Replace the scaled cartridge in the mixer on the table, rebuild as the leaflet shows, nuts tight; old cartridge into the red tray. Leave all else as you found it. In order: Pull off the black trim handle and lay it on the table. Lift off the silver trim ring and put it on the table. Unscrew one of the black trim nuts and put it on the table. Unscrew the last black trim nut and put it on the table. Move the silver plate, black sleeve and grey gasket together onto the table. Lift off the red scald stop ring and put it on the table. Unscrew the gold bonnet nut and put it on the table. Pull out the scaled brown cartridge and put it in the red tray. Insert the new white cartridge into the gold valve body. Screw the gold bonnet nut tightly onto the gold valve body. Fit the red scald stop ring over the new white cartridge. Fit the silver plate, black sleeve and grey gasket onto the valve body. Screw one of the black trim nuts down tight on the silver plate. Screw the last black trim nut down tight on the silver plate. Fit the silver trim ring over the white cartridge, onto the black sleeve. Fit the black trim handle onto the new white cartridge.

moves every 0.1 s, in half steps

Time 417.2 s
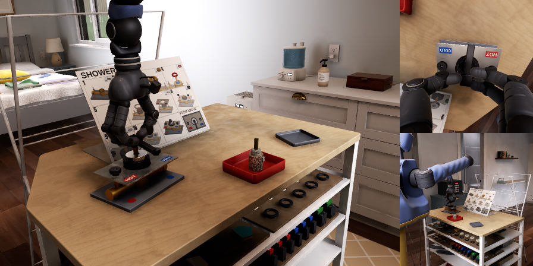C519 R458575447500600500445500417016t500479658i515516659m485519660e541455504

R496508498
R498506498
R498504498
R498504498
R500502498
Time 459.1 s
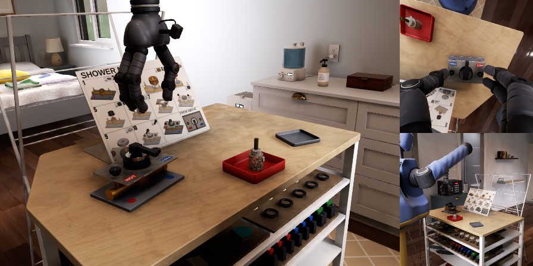C519 R473545437500600500443500418075t500451676i515548678m485548678e550426502

hold
hold
hold
hold
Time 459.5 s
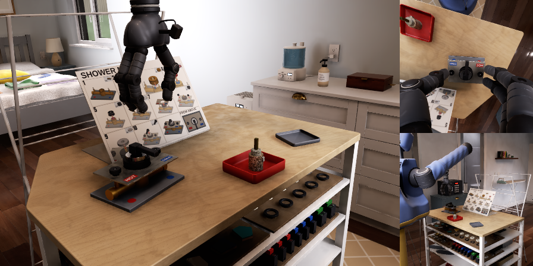C519 R473545437500600500443500418075t500451676i515548678m485548678e550426502

done
